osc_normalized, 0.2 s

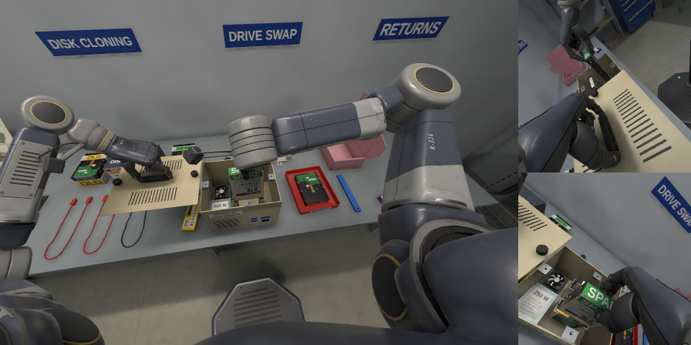R 414 -26 1070, 0 -1 -100, 100 -3 0, 20, tips 15 30 124, 24 65 125, 6 65 125, -10 42 56, -22 42 51. L 459 237 1042, 0 0 -100, 3 100 0, 44, tips 15 -7 124, 15 -86 126, 6 -45 63, -10 -43 56, -22 -42 51. Base. Head -10 52. Camera 109 -12 1455, 60 -11 -79, -17 -98 0

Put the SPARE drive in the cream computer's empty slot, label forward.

[0.001, -0.002, -0.047, 0.000, 0.000, -0.005, 0.89, 0.010, -0.001, 0.000, 0.000, 0.000, 0.000, 0.000, 0.000, 0.000, 0.000, 0.000, 0.000, 0.000, 0.000, 0.000, 0.000, 0.000, 0.000, 0.000, 0.000, 0.000, 0.41, 0.000, 0.000, 0.000, 0.000, 0.000, 0.000, 0.000, 0.000, 0.000, 0.000, 0.000, 0.000, 0.000, 0.000, 0.000, 0.000, 0.000, 0.000, 0.000, 0.000]
